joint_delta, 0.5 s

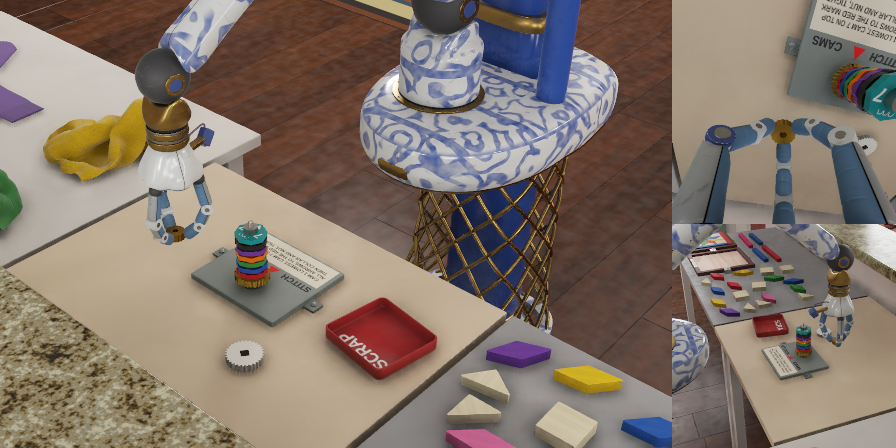R joints 6 46 -4 85 4 49 -85, 592 -80 103, 0 0 -100, 28 96 0, 22, tips 0 -20 146, 16 9 146, -16 9 145. Torso joints 489. Base. Camera 1387 925 980, -62 -54 -56, -66 75 2

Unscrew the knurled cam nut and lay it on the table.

R534649482362531484573485t500513494i481489489m518492490 B500500500
